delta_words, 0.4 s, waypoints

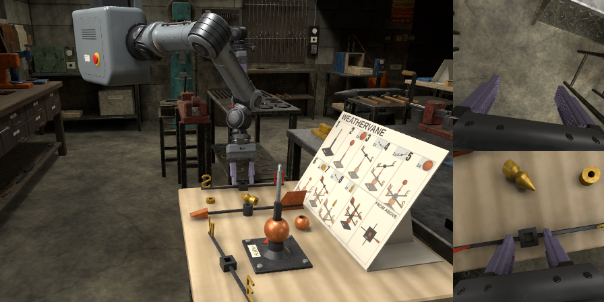R 57 454 1107, 6 92 -39, -99 0 -15, 49. L 73 185 1871, 7 100 -3, 28 -5 -96, 94. Base. Camera 480, 0 30 95, 100 -1 0

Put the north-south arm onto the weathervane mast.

R right 0 tipaway 0 close 40 L right 0 B500500500
